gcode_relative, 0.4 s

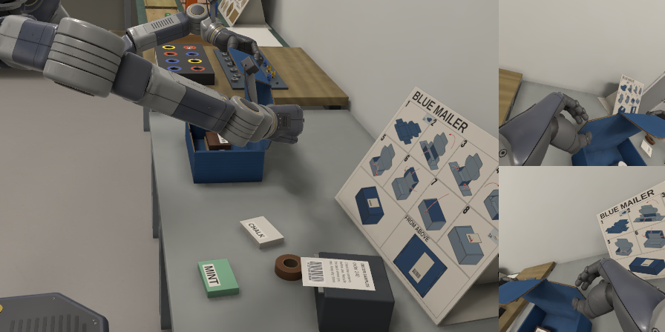R 615 -185 190, 7 90 -42, 100 -7 0, 20, tips 15 29 125, 24 63 126, 6 64 126, -10 40 66, -22 39 60. L 642 181 187, -7 -91 -42, -100 8 1, 20, tips 16 -28 124, 24 -63 126, 6 -64 126, -10 -40 66, -22 -39 59. Base. Camera 255 -1266 649, 25 86 -45, 97 -24 7

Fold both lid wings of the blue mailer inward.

T1 G91 G1 X1.4 Y7.5 Z-3.8 A0.0 B0.0 C0.0 S2.4
T1 M100 (thumb) 0.1 6.3 0.0
T1 M100 (index) 0.1 -6.1 0.1
T1 M100 (middle) 0.0 -5.8 0.0
T2 G91 G1 X0.1 Y-5.6 Z-2.6 A0.0 B0.0 C0.0 S6.3
T2 M100 (thumb) -0.1 -3.7 0.0
T2 M100 (index) 0.0 6.9 0.1
T2 M100 (middle) 0.0 7.0 0.1
